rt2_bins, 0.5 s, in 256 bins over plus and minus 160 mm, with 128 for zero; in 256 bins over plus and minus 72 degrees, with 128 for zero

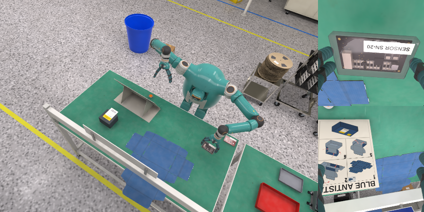R 297 -302 348, 32 17 -93, -6 98 16, 126, tips 0 -76 146, 12 74 146, -12 74 147. L 500 292 93, 20 -5 -98, 10 99 -3, 106, tips 0 64 146, 12 -59 147, -12 -59 147. Base. Camera 1303 137 1464, -54 -23 -81, -51 85 10

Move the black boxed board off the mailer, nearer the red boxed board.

0 128 128 128 128 128 128 0 128 128 128 128 128 128 128 128 128 137 229 116 128 128 136 72 128 128 128 128 128 128 128 128 128 128 128 128
